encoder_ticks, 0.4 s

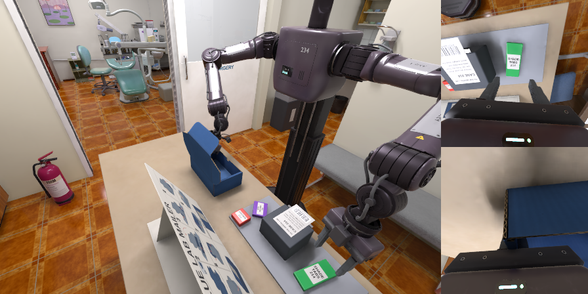R joints 77 29 -117 93 -39 -39 144, 539 -107 23, 51 0 -86, 0 100 0, 9. L joints 101 75 -122 79 -57 8 83, 498 519 127, 20 -5 -98, 22 97 0, 63. Torso joints 854. Base. Camera 880 582 635, -45 -69 -57, -85 53 2
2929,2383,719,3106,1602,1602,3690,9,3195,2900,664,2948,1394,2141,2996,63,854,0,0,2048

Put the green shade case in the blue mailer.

2927,2385,718,3106,1606,1602,3687,35,3120,2869,660,2916,1471,2150,3009,63,854,0,0,2048
